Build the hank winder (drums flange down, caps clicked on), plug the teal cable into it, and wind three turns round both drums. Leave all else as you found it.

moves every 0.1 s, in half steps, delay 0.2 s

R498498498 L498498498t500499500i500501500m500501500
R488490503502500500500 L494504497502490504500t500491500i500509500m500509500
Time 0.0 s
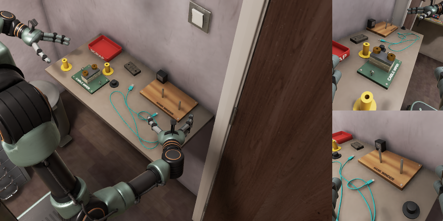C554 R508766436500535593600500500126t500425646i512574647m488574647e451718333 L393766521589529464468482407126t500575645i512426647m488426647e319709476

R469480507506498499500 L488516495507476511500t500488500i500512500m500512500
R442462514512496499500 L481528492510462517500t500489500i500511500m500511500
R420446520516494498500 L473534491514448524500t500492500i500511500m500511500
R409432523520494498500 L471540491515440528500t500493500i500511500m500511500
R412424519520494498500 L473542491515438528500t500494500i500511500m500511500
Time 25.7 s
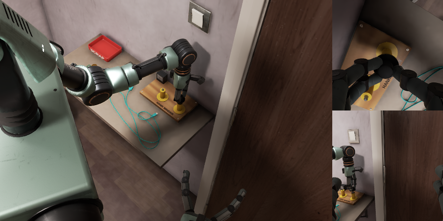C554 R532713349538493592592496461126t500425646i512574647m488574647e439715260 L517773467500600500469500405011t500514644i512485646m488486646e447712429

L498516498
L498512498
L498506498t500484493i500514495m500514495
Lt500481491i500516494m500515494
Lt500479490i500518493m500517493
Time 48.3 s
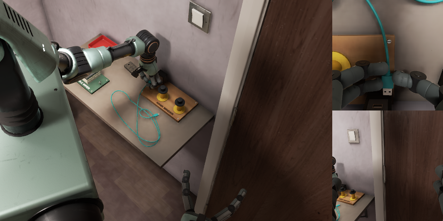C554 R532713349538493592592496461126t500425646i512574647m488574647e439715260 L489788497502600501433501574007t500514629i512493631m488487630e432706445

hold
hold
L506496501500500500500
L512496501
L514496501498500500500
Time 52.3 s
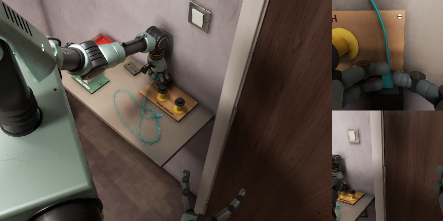C554 R533713349538493592592496461126t500425646i512574647m488574647e439715260 L495787500501600499431502573006t500514630i512493631m488487631e443702446

Lt500488493i500510494m500511494
hold
Lt500489494i500509495m500510495
L500496500t500495496i500502497m500505497
Lt500501499i500494499m500499499
Lt500503500i500491500m500497500
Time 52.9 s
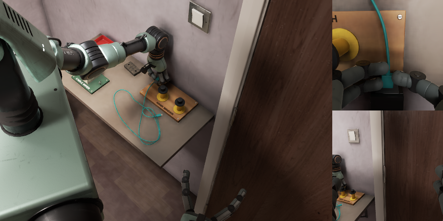C554 R532713349538493592592496461126t500425646i512574647m488574647e439715260 L495787500501600498431502573006t500514630i512493631m488487631e443702446

L500496500500500500500t500503500i500491500m500497499
Lt500503500i500494500
Lt500501500i500498500
hold
L498482500t500501500m500498500
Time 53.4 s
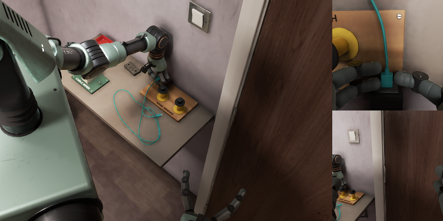C554 R532713349538493592592496461126t500425646i512574647m488574647e439715260 L495787500501600498431502573017t500517629i512483631m488484630e444701446

L496458502i500499500
L492440501500492500500
L493438491500476500500
L494448481500458502500m500501500
L499466472500444502500
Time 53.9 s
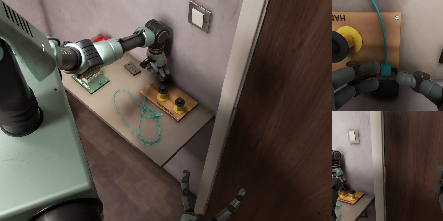C554 R532713349538493592592496461126t500425646i512574647m488574647e439715260 L494776500501600499424501565019t500518629i512483631m488482630e437702448

L504478466500436502500
L504486462500434502500
L502492462500434502500
L502496462502434502500
L502498462502432502500
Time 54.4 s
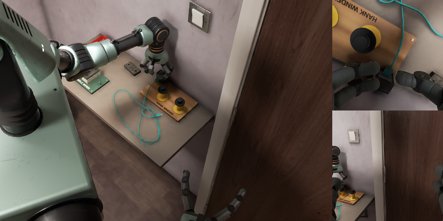C554 R532713349538493592592496461126t500425646i512574647m488574647e439715260 L495772492500600499402500520019t500518629i512483631m488483630e432705446

L502498460500432500500
L502498460500432500500
L502498462500434500500
L504498462502434500500
L504498460502434500500
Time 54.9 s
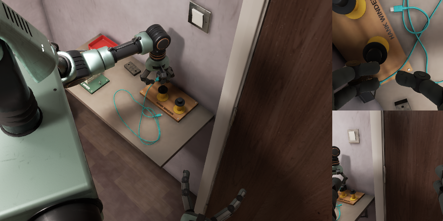C554 R532713349538493592592496461126t500425646i512574647m488574647e439715260 L496772482499600499410499456019t500518629i512483631m488483630e429709441

L502498460500432502500
L502498462500434500500
L502500464500432500500
L502504466502434500500
L501508468502432500500
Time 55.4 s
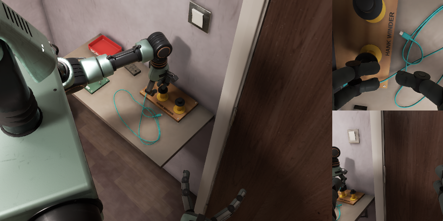C554 R532713349538493592592496461126t500425646i512574647m488574647e439715260 L497772473499600500451499413019t500518629i512483631m488483630e427712437

L501514472500434500500
L500518476500434500500
L500522478500434498500
L500526480502434498500
L500528484502434500500
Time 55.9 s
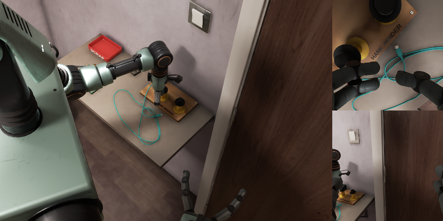C554 R532713349538493592592496461126t500425646i512574647m488574647e439715260 L497776467499600500501500400019t500518629i512483631m488483630e427715432

L500530482500432500500
L502530484500434498500
L500530484500438498500
L499524488500446498500
L499516492500460500500
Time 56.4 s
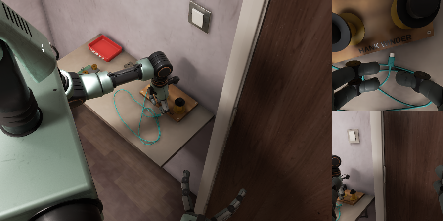C554 R532713349538493592592496461126t500425646i512574647m488574647e439715260 L498785463500600500556500417019t500518629i512483631m488483630e427717427

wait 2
L498498498
L498498498
hold
L498500498
L498516498
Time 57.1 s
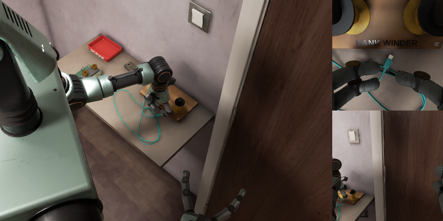C554 R532713349538493592592496461126t500425646i512574647m488574647e439715260 L498787462500600500570500428019t500518629i512483631m488483630e428717426

L496534498502502500500
L498538498
L498534500
L498526500
L498518498
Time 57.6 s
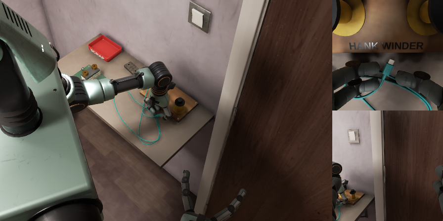C554 R532713349538493592592496461126t500425646i512574647m488574647e439715260 L497794462500600500569501428019t500518629i512483631m488483630e430718424

hold
hold
Lm500500502
hold
Lt500496500i500504500m500503502
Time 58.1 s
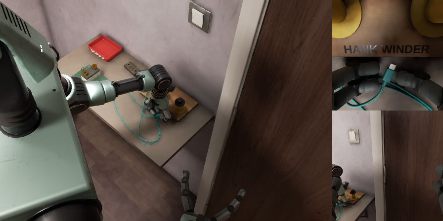C554 R532713349538493592592496461126t500425646i512574647m488574647e439715260 L497796462499600501569501428019t500518629i512483631m488483629e431718424

Lt500495500i500505500m500504501
L498500498498500498500i500505500m500499501
Lt500496500i500505500
Lt500497500i500505500
Lt500497500i500505500
Lt500499499i500502499m500501501
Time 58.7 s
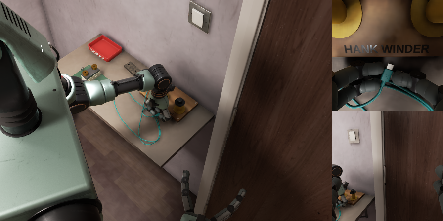C554 R532713349538493592592496461126t500425646i512574647m488574647e439715260 L497796462500600500569500428010t500513630i512489631m488483629e430718424

Lt500493495i500507495m500507498
L498500500t500487491i500512492m500512495
Lt500486490i500514492m500512495
Lt500486490
Lt500485490i500515492m500509496
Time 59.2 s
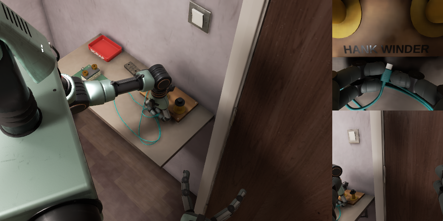C554 R532713349538493592592496461126t500425646i512574647m488574647e439715260 L497796462500600500569500428006t500512629i512489631m488488628e430718424

hold
hold
hold
L504486498502502498500
L513474493507502495500
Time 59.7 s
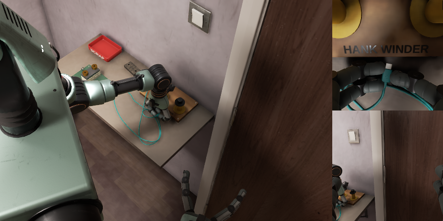C554 R532713349538493592592496461126t500425646i512574647m488574647e439715260 L497796462500600500569500428005t500511629i512489631m488489629e430718424

L523466474514504485500
L527470455520508478500
L532474443525510474500
L536476443525510472500t500485489i500516491m500509495
L544482446525508468500
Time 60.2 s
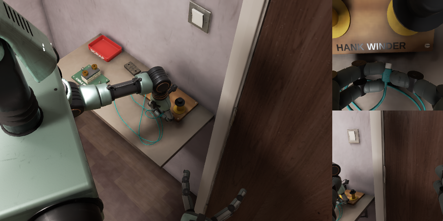C554 R532713349538493592592496461126t500425646i512574647m488574647e439715260 L504790455514598513565500424005t500511630i512489632m488489629e423721415

L547486453525508468500
L553492455523508468500
L556494462523508468500
L555498472523508468500
L556496482523508468500
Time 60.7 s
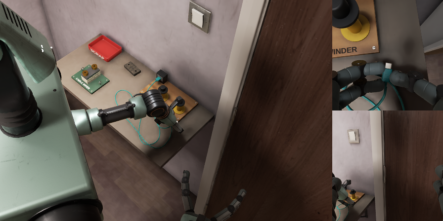C554 R532713349538493592592496461126t500425646i512574647m488574647e439715260 L516787444538588529560500420005t500511630i512489632m488489629e420724396

L566494503519502474500
L576490526514496479500
L581486555510492485500
L573484576505488490500
L545478593503486494500
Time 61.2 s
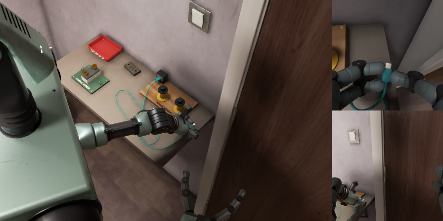C554 R532713349538493592592496461126t500425646i512574647m488574647e439715260 L535785446557570543560501420005t500511630i512489632m488489629e430724393

L508474597502486496500
L462472593502490498500
L431472583502490498500
L416480576500492500500
L412488577500492500500
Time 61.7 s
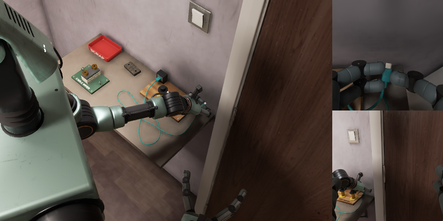C554 R532713349538493592592496461126t500425646i512574647m488574647e439715260 L535779470555567550568500426005t500511630i512489632m488489629e432722409

L413494579500492500500
L413496579502490500500
L416496578500490500500
L414496577500490500500
L414496577500488500500
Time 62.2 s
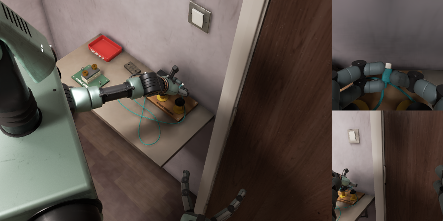C554 R532713349538493592592496461126t500425646i512574647m488574647e439715260 L515777488551567554573500431005t500511630i512489632m488489629e415718424

L414502575500490500500
L416520574500492502500
L417536564
L417538524498502504500
L416526479496506504500
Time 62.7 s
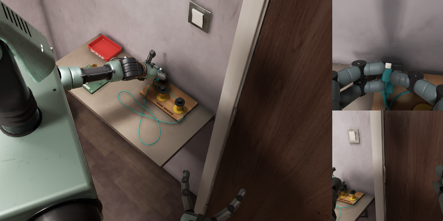C554 R532713349538493592592496461126t500425646i512574647m488574647e439715260 L494780508546568557578500437005t500511629i512489632m488490629e404710436

L424508436496508504500t500487492i500514493m500506497
L435496409496510504500t500489493i500513493m500505498
L459490393498512504500
L483488390498512502500t500487491i500515492m500507496
L521488394498512502500t500485490i500516491m500508495
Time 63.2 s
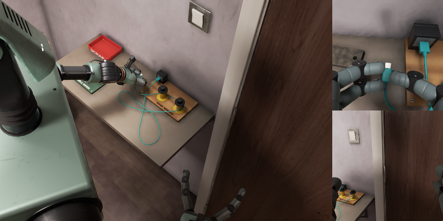C554 R532713349538493592592496461126t500425646i512574647m488574647e439715260 L475784497547571552574500432005t500511630i512489632m488489629e385702434

L552488407498512502500t500484489i500517490m500509494
L564488426500510500500
L554492449500506500500
L531494471500504500500
hold
